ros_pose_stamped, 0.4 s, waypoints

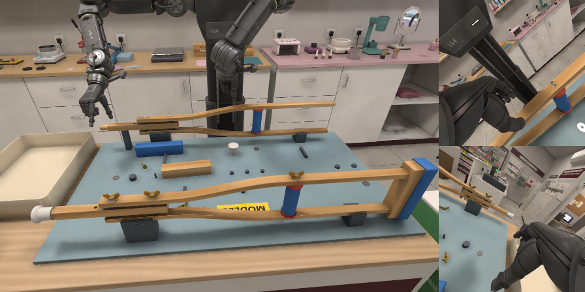R 470 -461 184, 25 11 -96, 94 -27 21, 60, tips 13 -10 103, 13 89 104, 5 37 62, -8 34 55, -18 33 50. L 390 -13 219, -8 9 -99, 99 -9 -9, 40, tips 12 -13 104, 17 -66 106, 3 -66 106, -11 -67 102, -23 -68 92. Base. Camera 1207 -118 551, -83 5 -55, 7 100 -1
right_pose: {position: {x: 0.4704, y: -0.4608, z: 0.1845}, orientation: {x: 0.785, y: 0.604, z: 0.134, w: 0.032}}
right_gripper: {position: 0.0602}
right_thumb: {thumb_x: 0.0130, thumb_y: -0.0102, thumb_z: 0.1032}
right_index: {index_x: 0.0127, index_y: 0.0886, index_z: 0.1039}
right_middle: {middle_x: 0.0051, middle_y: 0.0367, middle_z: 0.0625}
right_ring: {ring_x: -0.0081, ring_y: 0.0338, ring_z: 0.0554}
right_little: {little_x: -0.0180, little_y: 0.0329, little_z: 0.0504}
left_pose: {position: {x: 0.3903, y: -0.0135, z: 0.2188}, orientation: {x: -0.738, y: -0.672, z: -0.001, w: 0.063}}
left_gripper: {position: 0.0404}
left_thumb: {thumb_x: 0.0125, thumb_y: -0.0126, thumb_z: 0.1041}
left_index: {index_x: 0.0174, index_y: -0.0656, index_z: 0.1056}
left_middle: {middle_x: 0.0028, middle_y: -0.0656, middle_z: 0.1056}
left_ring: {ring_x: -0.0106, ring_y: -0.0665, ring_z: 0.1024}
left_little: {little_x: -0.0233, little_y: -0.0677, little_z: 0.0917}
base: {forward: 0.0000, left: 0.0000, turn_left: 0.000}

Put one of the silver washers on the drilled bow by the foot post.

right_pose: {position: {x: 0.5211, y: -0.4901, z: 0.1108}, orientation: {x: 0.829, y: 0.556, z: 0.043, w: 0.048}}
right_gripper: {position: 0.0607}
right_thumb: {thumb_x: 0.0130, thumb_y: -0.0103, thumb_z: 0.1032}
right_index: {index_x: 0.0126, index_y: 0.0894, index_z: 0.1036}
right_middle: {middle_x: 0.0053, middle_y: 0.0362, middle_z: 0.0627}
right_ring: {ring_x: -0.0081, ring_y: 0.0338, ring_z: 0.0547}
right_little: {little_x: -0.0179, little_y: 0.0329, little_z: 0.0503}
left_pose: {position: {x: 0.3907, y: -0.0130, z: 0.2180}, orientation: {x: -0.738, y: -0.672, z: -0.001, w: 0.063}}
left_gripper: {position: 0.0408}
left_thumb: {thumb_x: 0.0126, thumb_y: -0.0125, thumb_z: 0.1041}
left_index: {index_x: 0.0175, index_y: -0.0658, index_z: 0.1055}
left_middle: {middle_x: 0.0029, middle_y: -0.0655, middle_z: 0.1055}
left_ring: {ring_x: -0.0111, ring_y: -0.0664, ring_z: 0.1017}
left_little: {little_x: -0.0234, little_y: -0.0678, little_z: 0.0918}
base: {forward: 0.0000, left: 0.0001, turn_left: 0.000}
